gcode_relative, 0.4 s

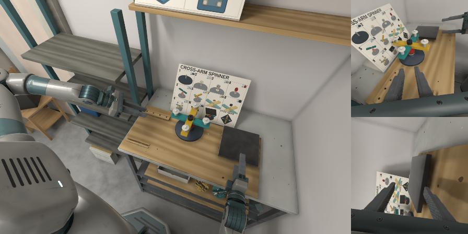R 575 -343 94, 97 14 -19, -19 -2 -98, 80. L 550 173 190, 49 -67 -56, -81 -59 0, 28. Camera 119 -234 851, 56 29 -77, 48 -88 2

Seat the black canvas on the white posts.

T1 G91 G1 X29.3 Y2.2 Z-21.2 A-0.5 B0.2 C1.4 S79.8
